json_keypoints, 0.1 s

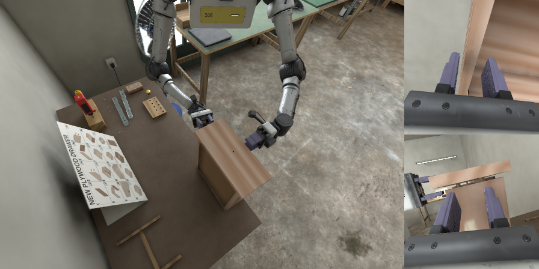R 554 -104 1053, 85 17 50, 23 -97 -6, 38. L 680 41 1094, 47 -88 0, 0 0 -100, 36. Base. Camera 1002 -194 1700, -53 9 -85, 8 100 5
{"right": {"points": [451.5, -124.3, 993.7, 547.2, -76.2, 1055.1, 560.3, -132.5, 1051.4]}, "left": {"points": [623.1, 147.2, 1094.6, 679.5, 41.3, 1066.4, 679.6, 41.2, 1122.3]}, "base": [0.0, 0.0, 0.000]}

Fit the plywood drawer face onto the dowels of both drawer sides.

{"right": {"points": [451.6, -124.9, 993.8, 547.3, -76.8, 1055.1, 560.4, -133.1, 1051.5]}, "left": {"points": [622.3, 147.6, 1094.0, 678.4, 41.5, 1066.2, 678.5, 41.6, 1122.1]}}
